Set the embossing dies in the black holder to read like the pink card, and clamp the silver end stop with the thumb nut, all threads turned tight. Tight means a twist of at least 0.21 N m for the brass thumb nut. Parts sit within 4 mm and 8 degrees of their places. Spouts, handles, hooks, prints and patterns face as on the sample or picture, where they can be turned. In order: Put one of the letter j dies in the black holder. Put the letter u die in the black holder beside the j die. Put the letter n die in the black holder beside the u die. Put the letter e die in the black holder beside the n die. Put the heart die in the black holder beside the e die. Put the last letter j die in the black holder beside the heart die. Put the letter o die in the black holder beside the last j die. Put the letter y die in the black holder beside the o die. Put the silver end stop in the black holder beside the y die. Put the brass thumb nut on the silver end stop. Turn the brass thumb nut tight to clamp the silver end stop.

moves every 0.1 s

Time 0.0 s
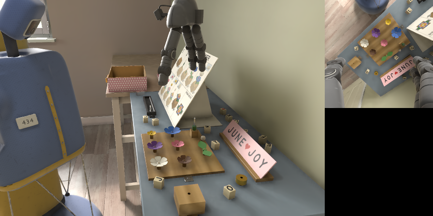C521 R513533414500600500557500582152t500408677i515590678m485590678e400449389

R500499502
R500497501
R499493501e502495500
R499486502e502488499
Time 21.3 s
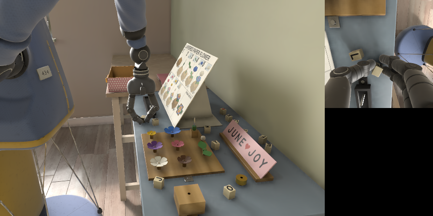C521 R479599478500600500400500491010t500481676i515510677m485517678e478443393

hold
hold
hold
R500499502497500501500
R500498503494500502500
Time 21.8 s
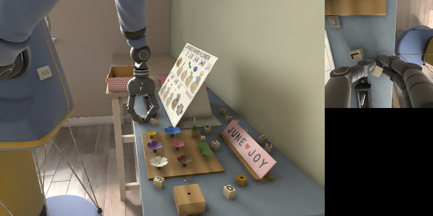C521 R479598478500600500400499491010t500481676i515510677m485517678e479443395

R501497505491500503500
R501496506487500504500e501492545
R501496507483499505500e501492560
R501496508481499506500e501497569
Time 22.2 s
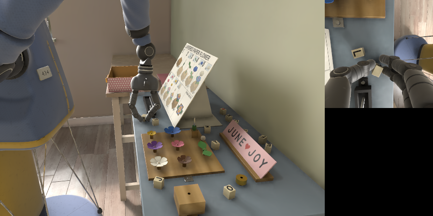C521 R480597480493598480401491492010t500481676i515510677m485517678e479440415

R502497508479500507500e504506571
R502497508479500508500e509519568
R502498509479500507500e506521570
R502499508480500506500e502523571
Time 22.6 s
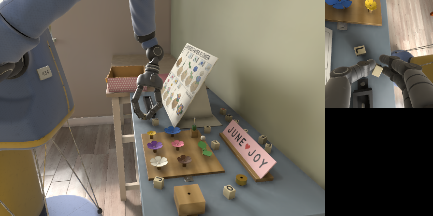C521 R481596482483588455402479496010t500481676i515510677m485517678e481445445

R500499508482500506500e498522567
R500499507484500505500e493518561
R500500504488499503500e494517546
R500500503493499502500e499515527
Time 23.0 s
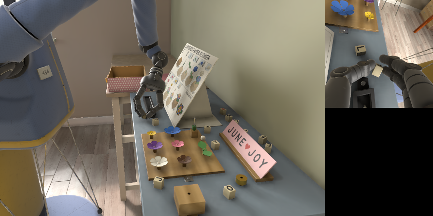C521 R481595485476571433404471503010t500481676i515510677m485517678e479452469

R500500502496500501500
R500500502
R501501504e503507502
R501500505e507510499
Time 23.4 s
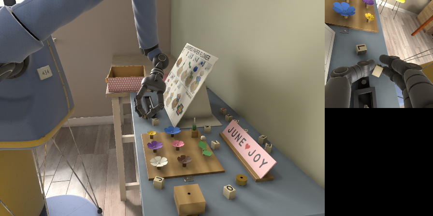C521 R482596486476568431405470504010t500481676i515510677m485517678e480455473

R501501506
R501502507
R501503507e504510504
R501503506e507511499
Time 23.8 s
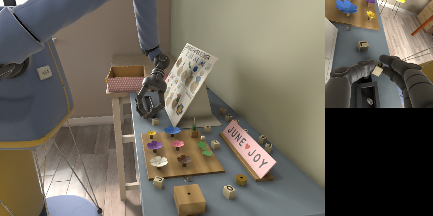C521 R483596489476568431405470504010t500481676i515510677m485517678e481459474

R501503503
R500503501
hold
R499500500
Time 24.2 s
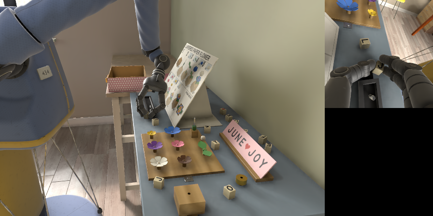C521 R483597490476568431405470504009t500482676i515510677m485517678e482460474

hold
hold
R499499499
R499497498
R498496494e498495497
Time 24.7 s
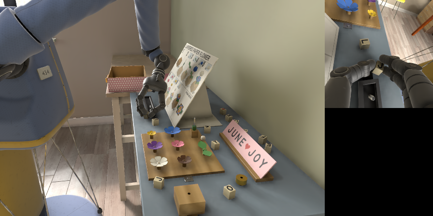C521 R483597490476568431405470504010t500481676i515510677m485517678e482460474

R497496491e495490497
R496497488e493488499
R496499488e496491497
R497501491e498496498
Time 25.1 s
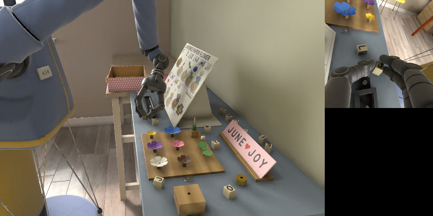C521 R482596485476568431405470504010t500481676i515510677m485517678e480455472

R498503494e498498501
R499503499e502503500
R500503502e506508498
R500503503e505508499
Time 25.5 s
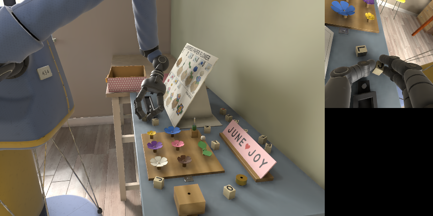C521 R482597484476568431405470504009t500482676i515510677m485517678e480456472

R500502503
R499501502
hold
hold
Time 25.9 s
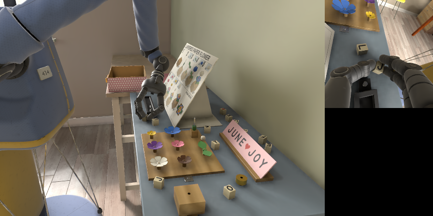C521 R482598485476568431405470504010t500482676i515510677m485517678e480457473

Rm500499500
Rm500499500
Rt500498500i500502500m500502500
Rt500497500i500503500m500503500
Rt500495500i500505500m500504500
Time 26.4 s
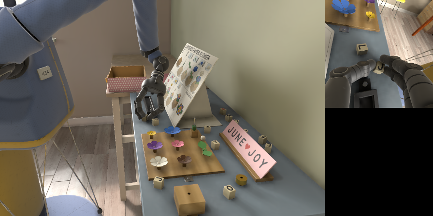C521 R482598485476568431405470504012t500481676i515512677m485520678e480457473

Rt500490501i500513501m500508500
Rt500487501i500513501m500506500
Rt500486502
Rt500487502i500505500
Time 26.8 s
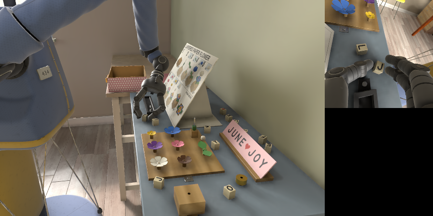C521 R482598485476568431405470504028t500475675i515525678m485526678e480456473

Rt500487502
R500500500
R500499500t500488503i500501500
R500496500502500500500t500489503
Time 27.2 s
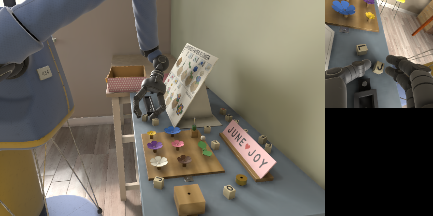C521 R482597485476568431405470504034t500469676i515526678m485526678e480456473

R499491499505500499500
R499488499510500497500t500494502e500479465
R498485499515500495500t500505500e500472447
R497484498518500493500t500509499e504476430
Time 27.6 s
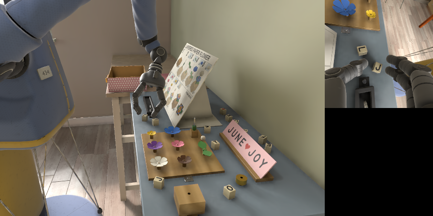C521 R482593485479578441403474500041t500463678i515526678m485526678e480447458

R498487498520501492500t500509499e505483422
R498489498520504492500
R498491499520509491500
R498493499519513489500
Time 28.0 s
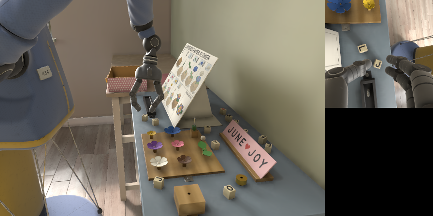C521 R481589485490595472401490502033t500471677i515526678m485526678e481442423

R498496498518521488500
R498498499517530489500e501514429
R499499499514538491500
R499498500510544494500e501515459
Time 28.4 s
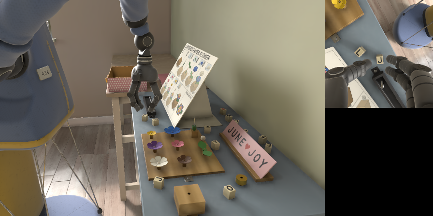C521 R481588485498600495409501541032t500471677i515526678m485526678e481447395

R499499500505547497500
R499499501502547499500e503510488
R499500501500547500500
R499499501500547500500e504508495
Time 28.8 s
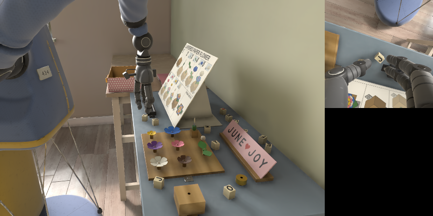C521 R481588485500600500468500595032t500471677i515526678m485526678e483451388

R499499501500544500500
R498499501500539500500e503506496
R499499500500531500500
R499499500500523500500
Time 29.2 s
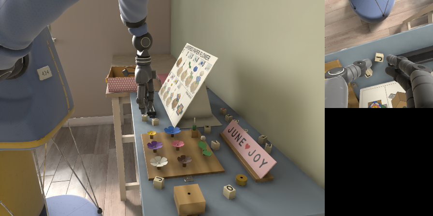C521 R481588484500600500522500598032t500471677i515526678m485526678e484453387

R499499501500514500500
R499499501500506500500
R499499501500502500500
hold
hold
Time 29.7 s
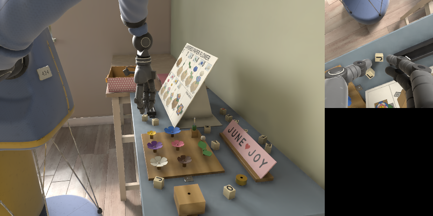C521 R481588484500600500531500595032t500471677i515526678m485526678e484454386

R498503501500499500500e501501501
R498507501500497500500
R498511500500496500500
R498514500
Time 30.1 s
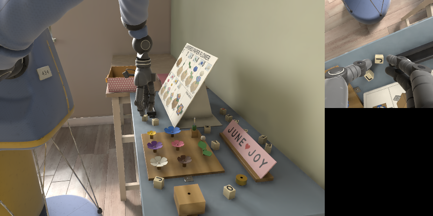C521 R481591484500600500528500596032t500471677i515526678m485526678e485455387

R498514501500499500500
R499512501
R499508501
R499504501
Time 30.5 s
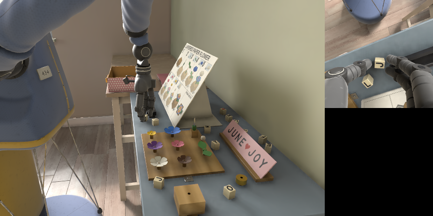C521 R481597484500600500527500596032t500471677i515526678m485526678e488459389

R499501500
hold
R499499501
hold
Rt500505500i500496500m500495500
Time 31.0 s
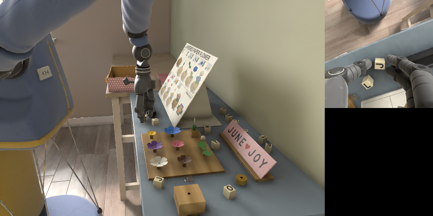C521 R480598484500600500527500596032t500471677i515526678m485526678e489460389

Rt500506500i500495500m500494500
R500499500499499500500t500506500i500495500m500494500
Rt500506500i500495500m500494500
Rt500506500i500495500m500494500
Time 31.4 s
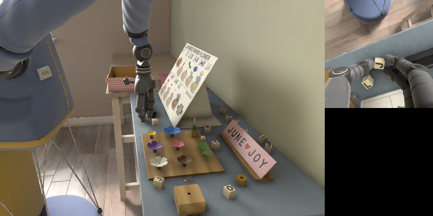C521 R481598484500600500526500597019t500479677i515521678m485520679e489460389

Rt500501499i500499500m500499499
R499499501t500504498i500498499m500497498
Rt500506497i500496498m500495498
hold
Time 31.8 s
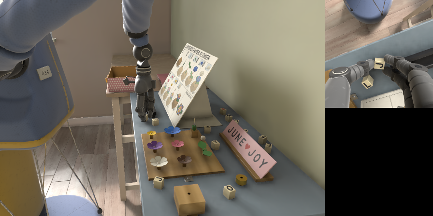C521 R481598484500600500526500596018t500479677i515520678m485519678e489460389

R499498501m500496499
R499494501
R499489501e495493494
R499483501e492489494
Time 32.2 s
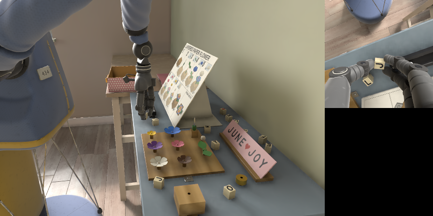C521 R481595484500600500526500596018t500479677i515520678m485519678e487458389

R499477502500499500500e490487494
R499475507500494500500e490485498
R500476514500487500500e492486505
R500480524500477500500e496487517
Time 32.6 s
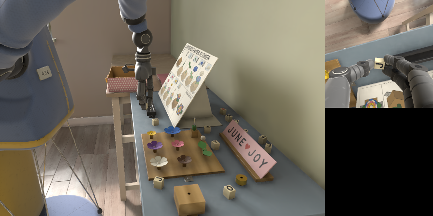C521 R481585487500600500516500599018t500479677i515520678m485519678e483451389

R499485533500468500500e499489528
R498493540500462500500e502492537
R498497543500458500500e503494542
R499499544500456499500e503494543
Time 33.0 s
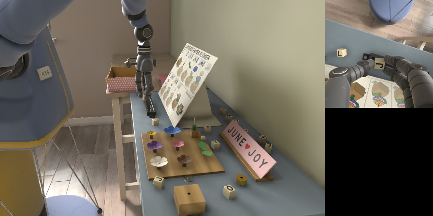C521 R480582506500600499453500588018t500479677i515520678m485519678e483446406

R498499544501456499500e501495542
R498499544501456500500e498495541
R499499543500456500500e496495542
R499499543500456500500e495495542
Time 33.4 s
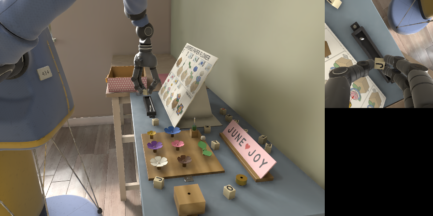C521 R480582523500600499411500546018t500479677i515520678m485519678e482443426

R498499542501457500500e493495540
R498502538501462499500e493497536
R499506531501469499500e495500532
R499509521501479500500
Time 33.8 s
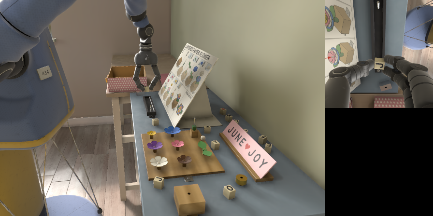C521 R480583539500600499401500489018t500479677i515520678m485519678e478441444

R499510512501488500500
R499509505
R499506501
R499503500
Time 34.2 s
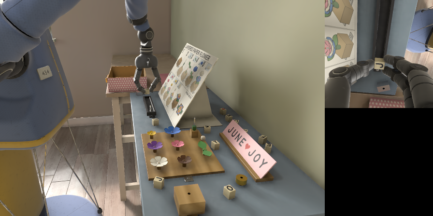C521 R480588543500600500402500479018t500479677i515520678m485519678e479443448

hold
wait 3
R499499500
R499499499
hold
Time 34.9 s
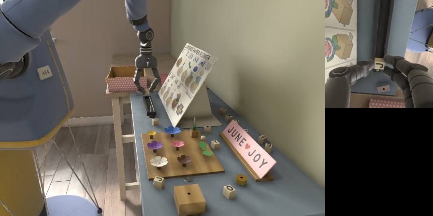C521 R480588542500600500402500479018t500479677i515520678m485519678e480443447

hold
hold
R499501504t500504499i500497499
R498503508
R498504509m500497499
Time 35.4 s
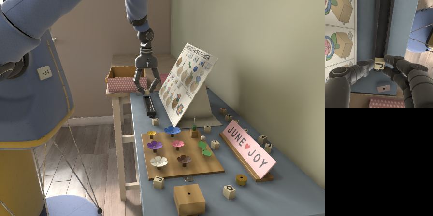C521 R480589544500600500402500479018t500479677i515520678m485519678e480444449

R499505507t500503499i500498499
R499506504
R499507503
R498507502
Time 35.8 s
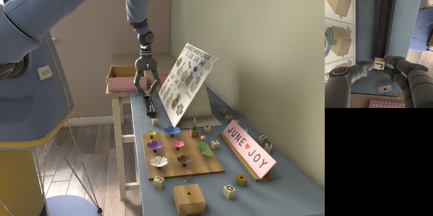C521 R480592546500600500402500479018t500479677i515520678m485519678e481446452

R498507501
R499505501
R499503501e500501503
R499502501
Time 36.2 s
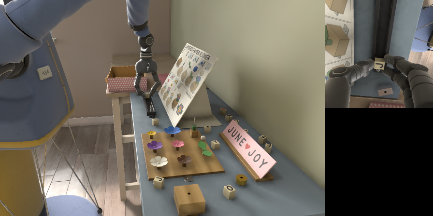C521 R479594546500600500402500479018t500479677i515520678m485519678e481448453

R499502501
R499501500m500498499
hold
hold
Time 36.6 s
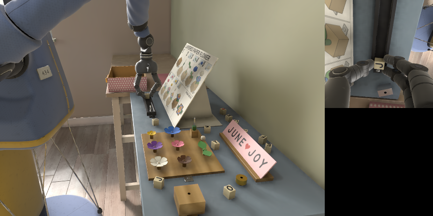C521 R479595546499600500402500479018t500479677i515520677m485519678e482448453

Rt500502499i500499500
R499500501t500501500m500499500
R499499501t500499500i500501500m500501500
Rt500498500i500502500m500502500
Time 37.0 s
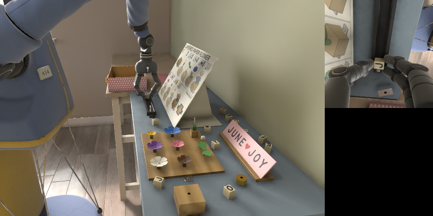C521 R479595546500600500402500479020t500477677i515521678m485520678e481448453

Rt500497500i500504500m500504500
Rt500496500i500505500m500505500
R499499500t500496499i500506500m500506500
hold
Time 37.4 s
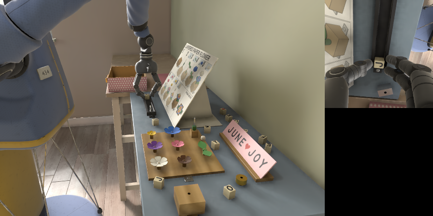C521 R479595546500600500402500479029t500474677i515525677m485524678e481448453

R499494500t500498500i500501501
R499488500
R499481500
R500476499
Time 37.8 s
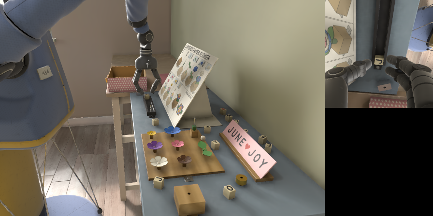C521 R479590546500600500402500479032t500472677i515527678m485526678e480445452

R502472492500503500500
R504471483500506500500e492484476
R509474469500511500500e494485465
R513478456500516500500
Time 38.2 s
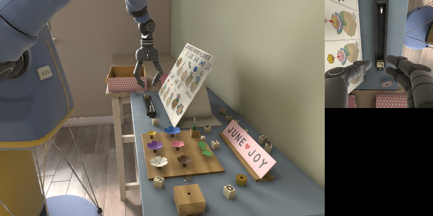C521 R482578538500600500401500489032t500472677i515526678m485526678e477438440

R516486447499518500500
R518493442499520500500e502500445
R518498442499521501500e501502444
R518499441499521500500e499504445
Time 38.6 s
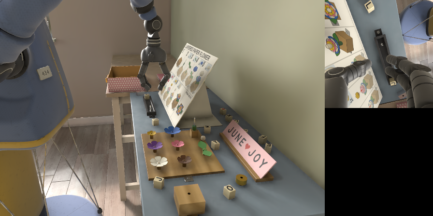C521 R491575510500600501403500523032t500472677i515526678m485526678e477437414

R519499442499521500500e497505447
R521499443499521500500e495506448
R521500443499521500500e493507450
R522500443499521500500e491508451
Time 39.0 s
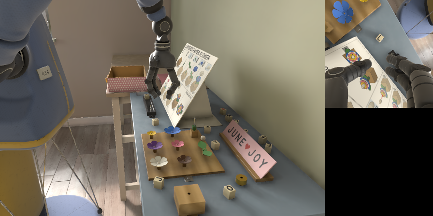C521 R500575483500600501415499553032t500472677i515526678m485526678e474440390

R523499444499521500500e490509453
R525499444499521500500e489510456
R527499446499521500500e489510460
R529499447498521500500e490511464
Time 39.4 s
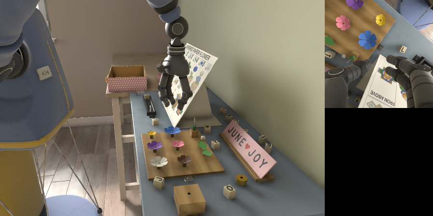C521 R513575458499600501437499578032t500472677i515526678m485526678e469444368

R533499449498521500500e492511470
R538499454499521499500e499521471
R545499462499521499500e508528477
R551500472499521500500
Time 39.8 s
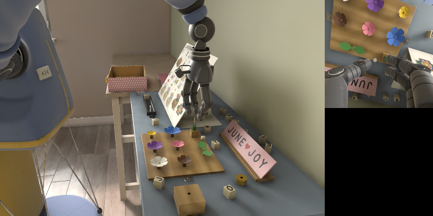C521 R528575440499600501462499593032t500472677i515526678m485526678e468453355

R556499493498520499500
R557498513498521499500e528510535
R553498531499521499500e532510545
R548499541499521499500e533513550
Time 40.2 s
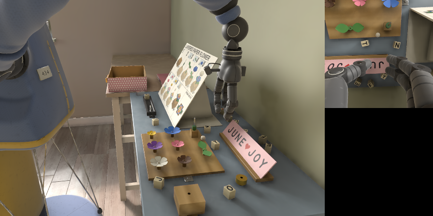C521 R555575445498600501498499600032t500472677i515526678m485526678e479458367

R542502547499520498500e533516553
R537507551499520498500e531520553
R531513548500518498500e528522549
R525519542500515499500
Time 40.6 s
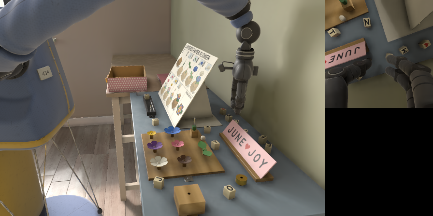C521 R571579464499600500527501596032t500472677i515526678m485527678e491465390

R515521529500510499500
R508520518500505498500
R503515509
R499510504
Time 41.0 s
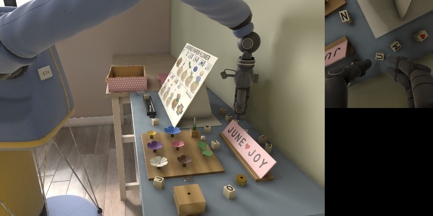C521 R575588470500600500534501594032t500472677i515526678m485527678e497472397

R499504502
R499501502
hold
hold
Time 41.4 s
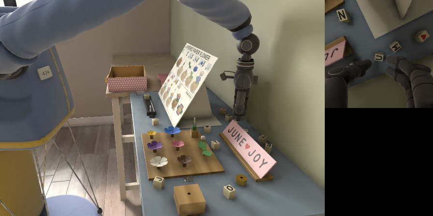C521 R575589471500600500534500594032t500472677i515526678m485527678e497473397

R497499501500502500500
R496501501500504500500
R495504501500505500500
R494506501500505500500
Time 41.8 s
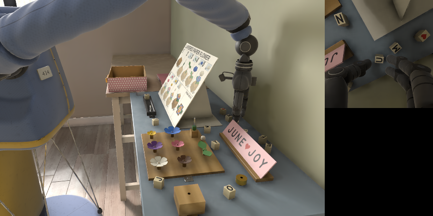C521 R573590471500600500540500592032t500472677i515526678m485527678e498474396

R495508500500504500500
R497509500500503500500
R498509501
R499508502e503505504
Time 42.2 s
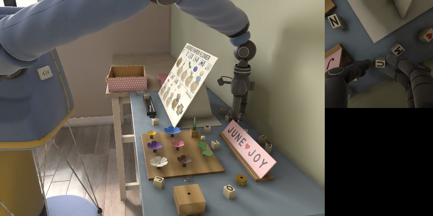C521 R573594471500600500543500590032t500472677i515526678m485527678e498477395

R499506501
R499503501
hold
hold
hold
